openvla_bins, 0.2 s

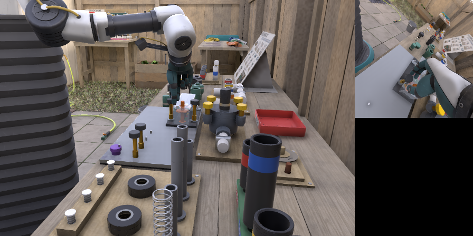R -9 -61 871, -1 94 33, 3 -33 94, 27, tips 15 26 124, 24 70 126, 6 67 125, -10 40 66, -22 39 59. Base. Camera 326, 0 -94 -33

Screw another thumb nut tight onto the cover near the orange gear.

124 127 129 128 128 128 71 128 128 128 128 127 128 128 129 129 128 128 128 128 128 128 128 128 128
